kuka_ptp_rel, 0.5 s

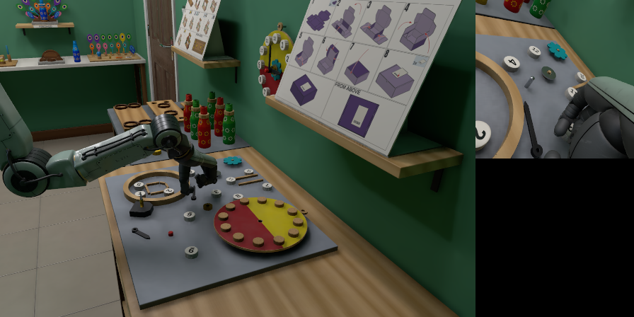R joints 49 11 100 24 -83 -39, 499 -331 47, 0 0 -100, 99 -12 0, 12, tips 22 34 129, 23 77 131, 8 53 90, -13 48 80. Torso joints 646. Base. Camera -303 -932 610, 79 45 -42, 51 -86 2

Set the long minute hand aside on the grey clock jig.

PTP_REL {A1 -0.40, A2 -1.19, A3 -2.71, A4 0.65, A5 3.42, A6 -1.41}
GRIP(11.1)
